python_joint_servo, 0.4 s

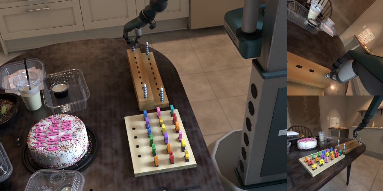R joints -66 49 102 -11 -4, 292 561 98, 6 3 -100, 35 93 5, 5, tips 15 37 124, 21 57 125, 4 57 125. Torso joints 664. Base. Camera -1207 690 1016, 77 -8 -63, -15 -99 -6
arm.servo_j([-1.157, 0.851, 1.786, -0.192, -0.067])
arm.gripper.move(0.005)
arm.move_thumb(0.015, 0.037, 0.124)
arm.move_index(0.021, 0.057, 0.125)
arm.move_middle(0.004, 0.057, 0.125)
torso.move(0.664)
base.move(0.000, 0.000, 0.000)

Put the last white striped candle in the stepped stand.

arm.servo_j([-1.157, 0.853, 1.785, -0.192, -0.068])
arm.gripper.move(0.020)
arm.move_thumb(0.015, 0.027, 0.124)
arm.move_index(0.021, 0.067, 0.126)
arm.move_middle(0.004, 0.067, 0.125)
